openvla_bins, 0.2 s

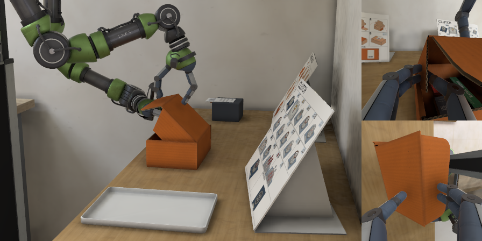R -26 -74 1607, -23 94 27, -95 -27 13, 61, tips 0 -40 146, 12 39 147, -12 38 147. L 2 -17 1719, 91 22 -35, -40 24 -88, 0, tips 0 9 144, 12 -7 145, -12 -6 145. Base. Camera 1367, -1 -97 -23

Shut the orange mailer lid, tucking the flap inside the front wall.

122 135 128 127 136 124 124 128 128 128 128 128 128 128 128 128 128 128 128 128 128 128 0 128 133 131 128 123 130 128 126 129 128 128 128
